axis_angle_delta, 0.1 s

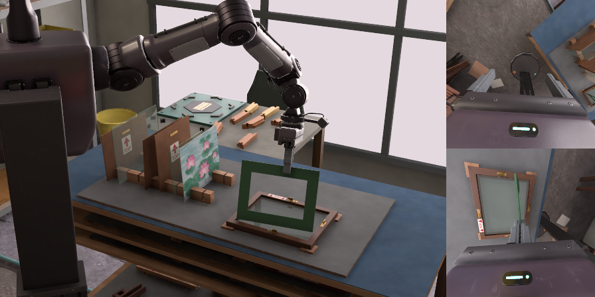R 42 -669 195, -22 15 -97, -79 55 26, 2. L 428 118 443, 0 0 -100, 0 -100 0, 110. Base. Camera -1498 -44 1005, 88 -25 -41, -27 -96 0

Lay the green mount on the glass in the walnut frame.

right position: -0.6 0.3 -0.7; rotation: 0.03 0.03 -1.00 2.0; gripper: 0.0
left position: 0.0 0.0 0.0; rotation: -0.70 -0.71 0.07 0.1
base: 0.0 0.0 0.0
